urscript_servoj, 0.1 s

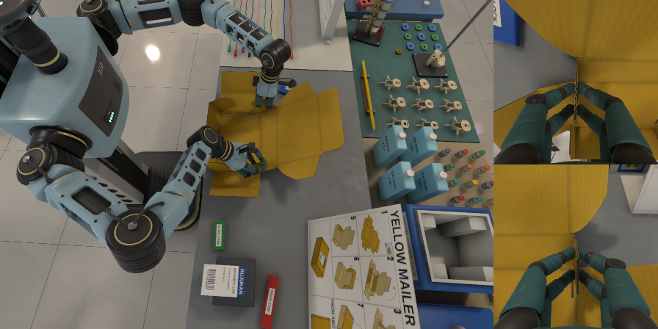R joints 101 39 -117 119 -141 68 10, 538 -125 65, 70 -2 -71, -3 -100 0, 0, tips 19 -6 131, 19 7 131, -19 7 130, -19 -7 130. L joints 91 20 -96 63 -82 91 -49, 555 119 69, -12 0 -99, -3 -100 0, 0, tips 19 7 131, 19 -7 131, -19 -8 132, -19 7 130. Torso joints 581. Base. Camera 505 -448 825, -1 40 -92, 100 0 -1
servoj([1.7543, 0.6870, -2.0465, 2.0809, -2.4675, 1.1850, 0.1665]) # right
rq_move(255) # right
set_thumb([0.019, -0.006, 0.131]) # right
set_index([0.019, 0.007, 0.131]) # right
set_middle([-0.019, 0.007, 0.130]) # right
set_ring([-0.019, -0.007, 0.130]) # right
servoj([1.5921, 0.3515, -1.6743, 1.1018, -1.4320, 1.5817, -0.8568]) # left
rq_move(255) # left
set_thumb([0.019, 0.007, 0.131]) # left
set_index([0.019, -0.007, 0.131]) # left
set_middle([-0.019, -0.008, 0.132]) # left
set_ring([-0.019, 0.007, 0.130]) # left
set_torso([0.581])
set_base([0.000, 0.000, 0.0000])

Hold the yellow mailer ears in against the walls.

servoj([1.7530, 0.6867, -2.0487, 2.0851, -2.4813, 1.1903, 0.1749]) # right
set_thumb([0.019, -0.003, 0.130]) # right
set_index([0.019, 0.002, 0.129]) # right
set_middle([-0.019, 0.003, 0.129]) # right
set_ring([-0.019, -0.003, 0.129]) # right
servoj([1.5922, 0.3516, -1.6743, 1.1012, -1.4324, 1.5817, -0.8558]) # left
set_thumb([0.019, -0.007, 0.125]) # left
set_index([0.019, 0.010, 0.121]) # left
set_middle([-0.019, 0.013, 0.120]) # left
set_ring([-0.019, -0.011, 0.121]) # left
